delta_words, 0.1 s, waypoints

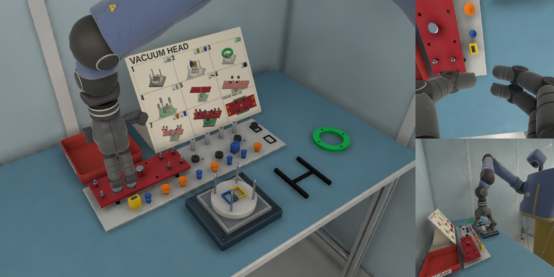R -202 604 607, 2 100 -3, 42 -3 -91, 22, tips 0 -24 158, 15 20 160, -15 20 160. Base. Camera 755, 0 63 78, 100 0 0

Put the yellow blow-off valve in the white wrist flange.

R right 9 down 30 away 18 ccw 7 close 6t500504499i500496499m500496499 B500501500
